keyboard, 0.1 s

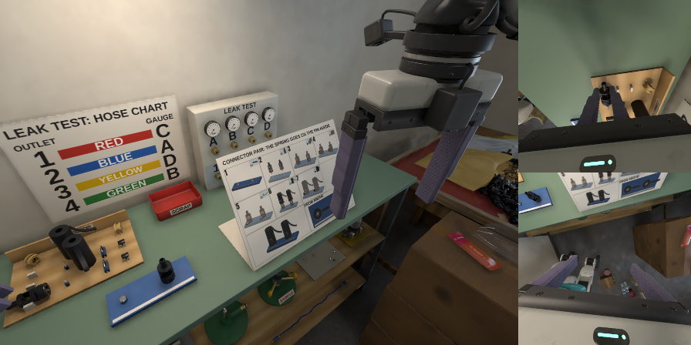R 173 219 255, 0 100 0, 97 0 23, 128. L -539 503 268, 30 93 21, -57 0 82, 24. Base. Camera 557, 0 56 83, 100 0 0

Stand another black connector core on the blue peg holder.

-
